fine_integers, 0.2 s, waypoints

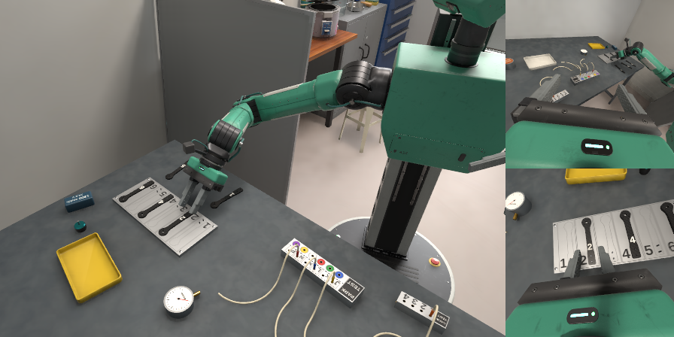R 508 -597 41, 64 -26 -72, -37 -93 1, 33. L 451 56 261, 40 -87 -29, -90 -44 5, 110. Base. Camera 1104 -200 721, -74 -27 -62, -34 94 0
50768,-59734,4150,27365,-5253,10985,3316,45082,5587,26103,17982,-10755,12887,11000,0,0,0

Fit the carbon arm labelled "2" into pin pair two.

49877,-59439,7406,27366,-5255,10981,7316,45026,5591,26134,17968,-10759,12908,11000,-4,3,-2
